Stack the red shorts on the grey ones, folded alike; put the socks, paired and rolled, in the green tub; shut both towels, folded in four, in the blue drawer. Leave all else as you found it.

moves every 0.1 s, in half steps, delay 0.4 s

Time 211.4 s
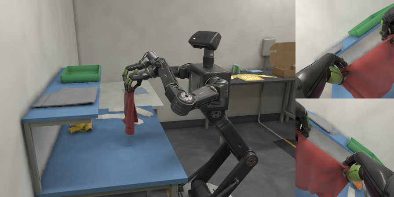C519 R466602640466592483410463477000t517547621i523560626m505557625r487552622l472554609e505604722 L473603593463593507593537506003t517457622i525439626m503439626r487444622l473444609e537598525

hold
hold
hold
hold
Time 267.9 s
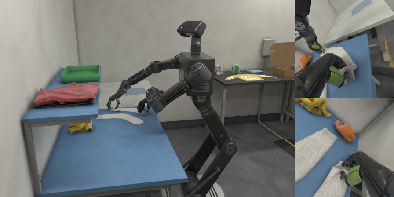C519 R427684740498600499401498485019t517539620i521569624m504576624r487579622l472580609e515607776 L492685719498600501567502425010t517455617i520434623m504426623r488420622l472419609e512633622

R509502501t499487502i500505501m500502501r500502500l500502500 L496500502t499519503i501492501m500496501r500498500l500498499
R507502500t500492501i500503500 L496502502t499515502i500497501
R507502500t500505500i500498500r500494500l500494500 L497504500t500503501r500505500l500504500
R509502501t502521496i500490498m500496499 L499504502t501487498i499506499m500503499r500505500l500505500
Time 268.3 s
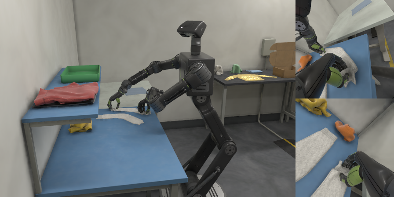C519 R428684739498600499401498485027t516529623i521571625m504574625r487573622l473576609e516607777 L492685719498600502566502425020t516466621i521432624m504429624r488427622l472424610e512633622

R512502501t503536489i500481496m500492498 L499504502t502472493i500514498m500507499
Rt505540482i499478493m500488496r500497500l500497500 L499504502t504459484i500521494m500510497
R507500500t504529485i499481494m500488497r500495500l500495500 L498502503t504464483i500520494m500511497r500502500l500503500
R508498499t502515493i499487496r500494500l500493500 Lt503478489i499515495m500510498r500505500l500505500
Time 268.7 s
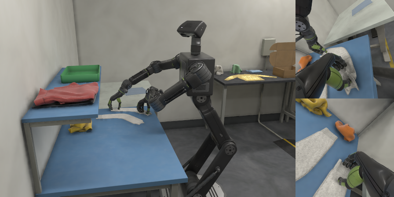C519 R429684740498600499401498485040t515520624i521575625m504575625r487575622l472577609e517607777 L491685720499600502566502425041t515480624i521424626m504425625r488425622l472423609e512632624

R510498500t502513494i500484495m500494499r500494500 L499498502t503485493m500507499r500505500l500505500
R508498499i500483495m500495500r500495500l500495500 L498498503t503485493i499516495m500506499r500505500l500505500
R508498499t503515492i500480493m500494499r500495500l500496500 L498498503t503483491i500519494m501508498r500505500l500505500
R507500500t502514493i499481493r500496500l500495500 L498498503r500504500l500505500
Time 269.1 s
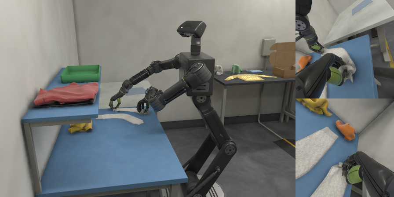C519 R430684740498600499401498485000t517552615i520562623m504564622r487569622l472571609e518607778 L490685721499600501567502425000t517449615i521437623m504434622r488430622l472427609e512632625

R507500500t503517490i499479492m500494499r500496500 L498500503t503482489i499521492m501509497r500504500
R508500499t503518490r500497500l501497500 L499500502t503481488i498521492m500509497r500503500l500503500
R508500499t503519488i500477491m501494498r500497500l501497500 L499500502t503480488i498522492m500509497
R508500499t503521487m501493497r500497500 L498500503
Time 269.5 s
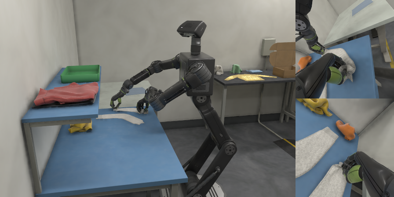C519 R431684740498600500401498485000t517553616i521562624m504559622r487562622l472564609e519607779 L490685722498600502566502425000t517447616i521436624m504437623r488436622l472434609e512632625

R508500499500500500500i499476490l500497500 L498500503i499523491m501510496r500502500l500501500
R507500500t503522486i496479491m500492497r500498500 L498500503t503479487l500502500
R506498502t504523485r500498500l500498500
Rt506521487 Lt502478487i496523491m500509497r500501500
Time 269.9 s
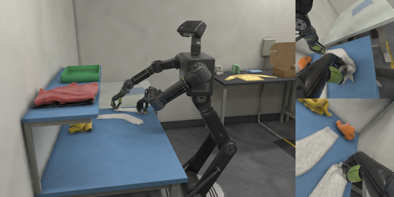C519 R432684740498600500401498485000t517553617i521561625m504557623r487558622l473560609e519606780 L489685722498600502566502425000t517448617i521436625m504439624r488440622l472438609e512632626

Ri501481491r500498500l500499500 Lt502478486r500501500
R502498497m501493498l500499500 Li496524490l501501500
Rt507522486i501480491l500499500 Lt503477486i497525490m501509496r500502500l501502500
Rm502492497l500499500 Lm501509496
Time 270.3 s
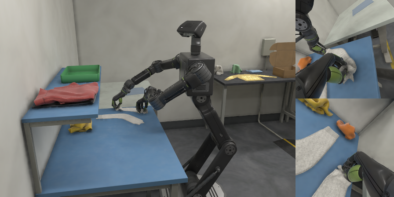C519 R434684741498600499401498485000t513554617i519555623m503555622r487555622l472557609e520606781 L488685723498600502567502425000t519447617i525437625m504441624r488442622l472440609e512631627

Ri501479491r500499500l500499500
Rt507522485 Lt502477485i493524490m500509496r500501500l500501500
Ri500479490m501491497l500499500 Lr500501500
Lm501510496l500501500
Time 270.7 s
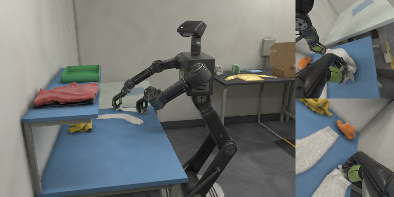C519 R434684741498600499401498485000t513555617i519556624m503556623r487554622l472556609e520606781 L488685723498600502566502425000t519446618i526437625m504443624r488443622l473441609e512631627

L501500498i490517493r500502500l500502500
Rt507523484i499479490m501491496r500499500l500499500
Lm501511495
Lt505481487i494519491
